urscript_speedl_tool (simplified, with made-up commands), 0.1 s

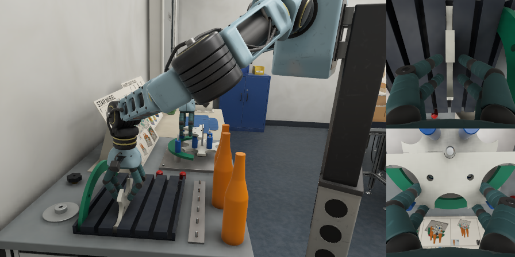R -14 329 1084, 2 100 -1, -6 -1 -100, 84, tips 18 -50 131, 19 50 132, -19 44 132, -19 -45 132. L -171 382 652, -3 100 0, -100 -3 6, 22, tips 18 19 131, 19 -19 131, -19 -19 131, -19 20 131. Base. Camera 426, 1 29 96, 100 -4 0

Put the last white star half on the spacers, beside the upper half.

right: speedl(in_tool([0.000, 0.000, 0.000, 0.00, 0.00, 0.00]), a=5)
right: rq_move(97)
right: set_thumb([0.000, 0.000, 0.000])
right: set_index([0.000, 0.000, 0.000])
right: set_middle([0.000, 0.010, 0.000])
right: set_ring([0.000, 0.000, 0.000])
left: speedl(in_tool([-0.002, -0.005, 0.014, 0.00, 0.00, 0.00]), a=5)
left: rq_move(220)
left: set_thumb([0.000, -0.026, 0.000])
left: set_index([0.000, 0.028, 0.000])
left: set_middle([0.000, 0.028, 0.000])
left: set_ring([0.000, -0.028, 0.000])
set_base([0.000, 0.000, 0.00])
